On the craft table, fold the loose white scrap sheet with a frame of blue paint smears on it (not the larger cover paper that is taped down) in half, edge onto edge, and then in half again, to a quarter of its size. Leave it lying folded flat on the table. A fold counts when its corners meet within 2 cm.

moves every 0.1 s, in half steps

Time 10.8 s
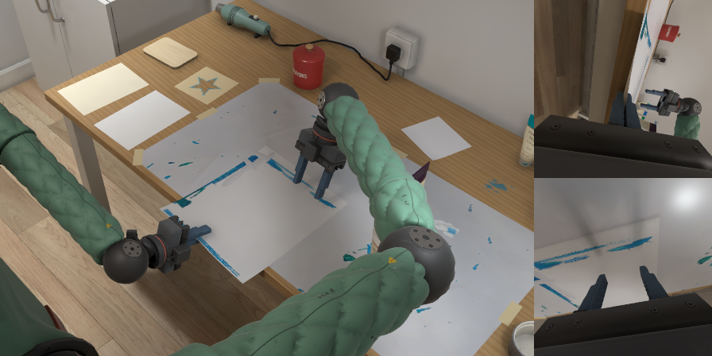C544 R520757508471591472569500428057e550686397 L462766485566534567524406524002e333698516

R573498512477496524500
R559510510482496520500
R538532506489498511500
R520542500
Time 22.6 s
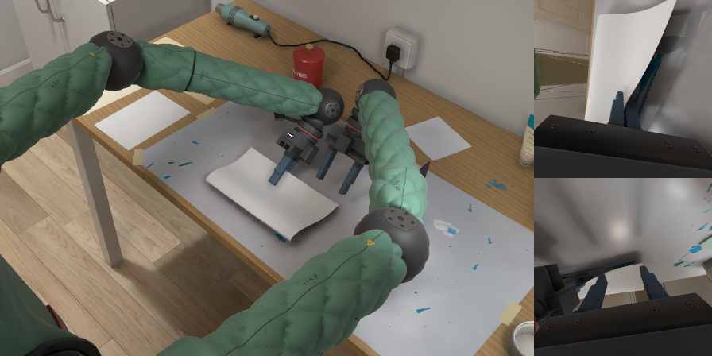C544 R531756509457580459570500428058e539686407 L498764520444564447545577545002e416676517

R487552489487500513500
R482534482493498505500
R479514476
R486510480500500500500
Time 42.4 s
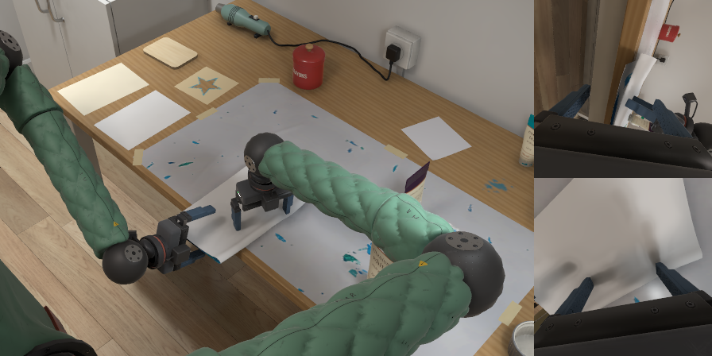C544 R492766493495599512591500542110e562676386 L462766484566534567524406524110e354680525

hold
hold
L500498498502500500460
L500498498502500500460
L500498498500500500460
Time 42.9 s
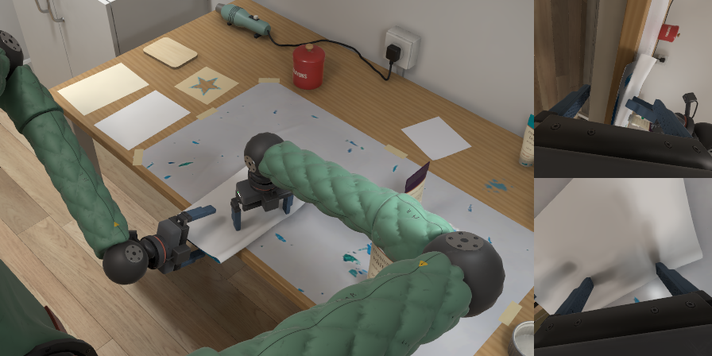C544 R492766493495599511591500542110e562676386 L462766485566534567524406524104e354680525

L500496498500500500460
L500496498500500500460
L500498498500500500460
L500498498500500500460
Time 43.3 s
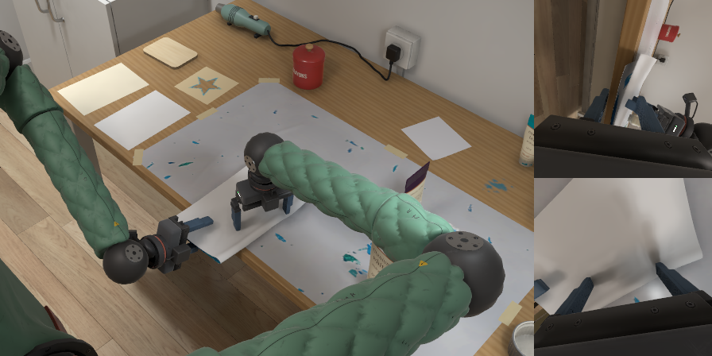C544 R492766493495599511591500542110e562676386 L462766485566534567524406524049e353680525

L498498496500500500462
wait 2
L500498498
hold
R498502496
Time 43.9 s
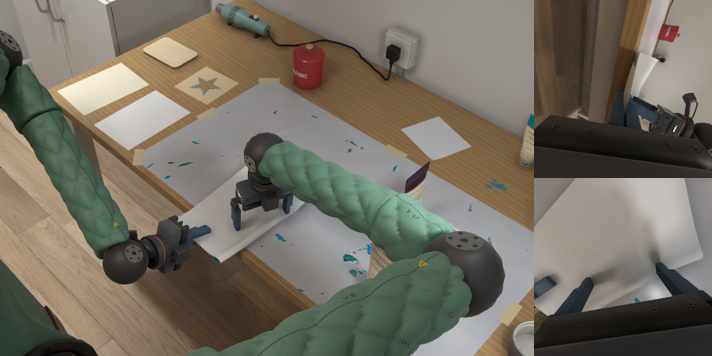C544 R492766493495599511591500542110e562676386 L462766485566534567524406524002e353680525

R498488496
R502468496
R518442498498502500500
R534432500496506502500
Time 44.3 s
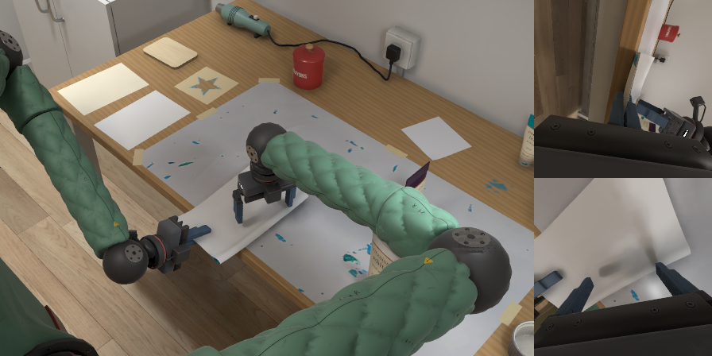C544 R494758493495599510591500541110e563673385 L462766485566534567524406524002e353680525

R534448500488514503500e499478506
R524478499480524502500e485490523
R520494500478528502500e481498526
R524496501478530502500
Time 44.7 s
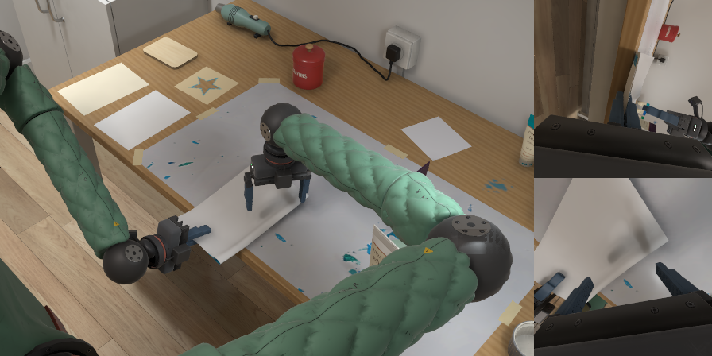C544 R500753494494600499596506527110e563668387 L462766485566534567524406524002e353680525

R526494499478530502500
R526494497476530501500
R526496499478528502500
R526496501478528502500
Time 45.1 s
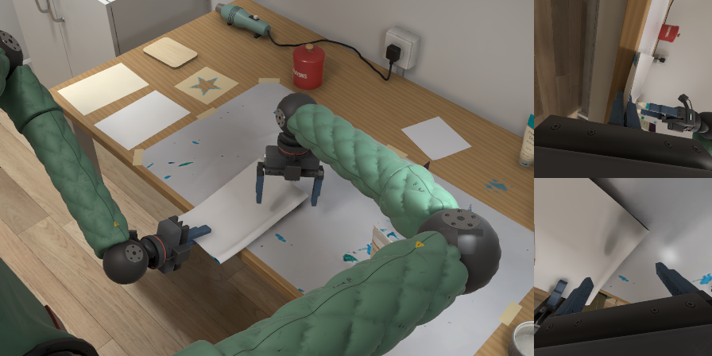C544 R506753494490598481599510500110e560669390 L462766485566534567524406524002e353680525

R526496501478530502500
R524496501478530502500
R526496501476530501500
R526496501476530501500e470512533
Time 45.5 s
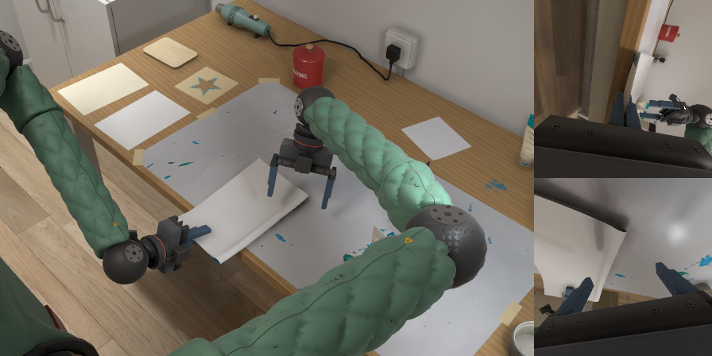C544 R512752495483593467597509476110e557671394 L462766485566534567524406524002e353680525

R524496501478530502500
R526494503478530502500
R524494501477528504500
R524494501477528504500
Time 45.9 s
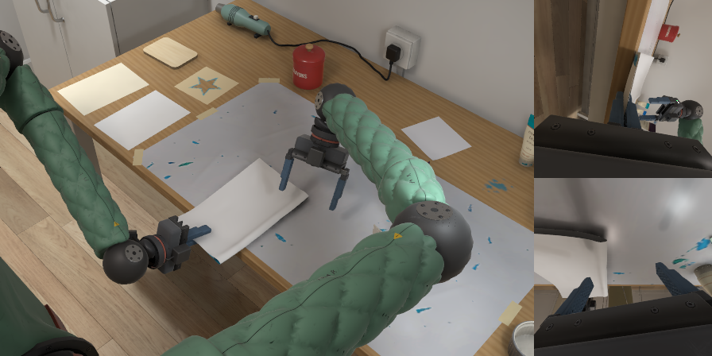C544 R517752496472586456589505454110e553673397 L462766485566534567524406524002e354680525

R522496500478530502500
R518498502478530502500
R516498500476530501500
R514504500478526502500
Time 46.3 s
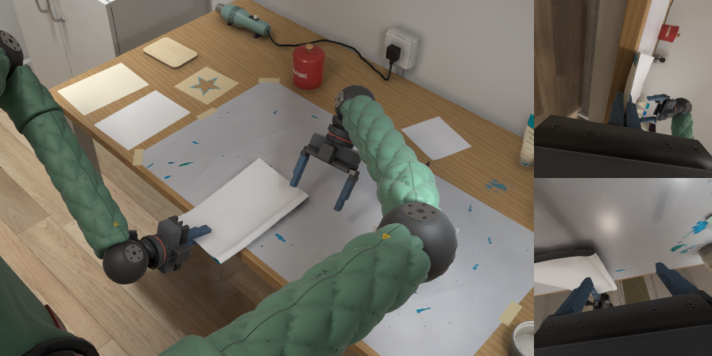C544 R521752497461577449576496435110e549677401 L462766485566534567524406524002e353680525

R516532502488516501500e458530534
R516558502496508500500
R510558499
R504540498
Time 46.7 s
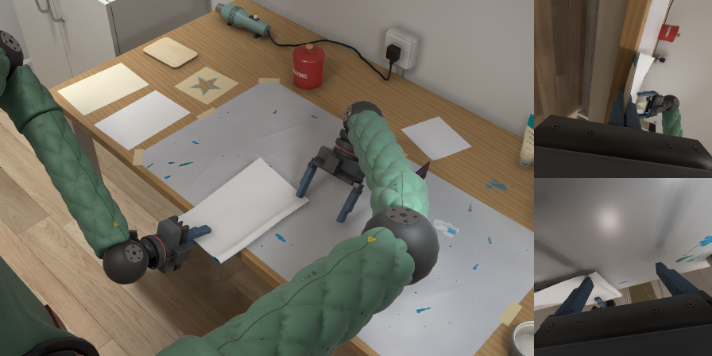C544 R524763498457574449572494431110e544683404 L462766485566534567524406524002e353680525

R500518496
hold
hold
R500504496
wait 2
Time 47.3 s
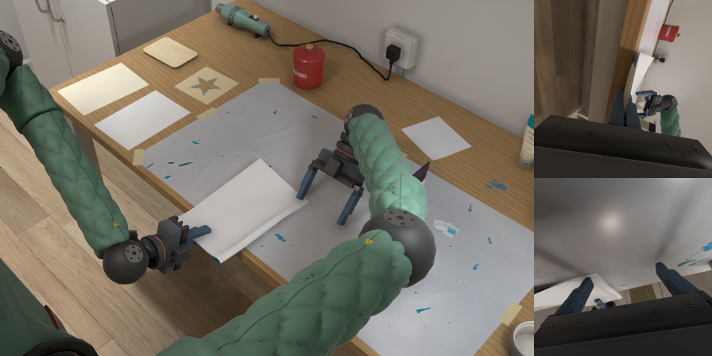C544 R524764498457574449572495431109e544684404 L462766485566534567524406524002e354680525

L500490498491500513500e480490500
L502482500479500524500e460478500
L502478502473500525500e452474499
R498504496 L504476502473500525500e464474498
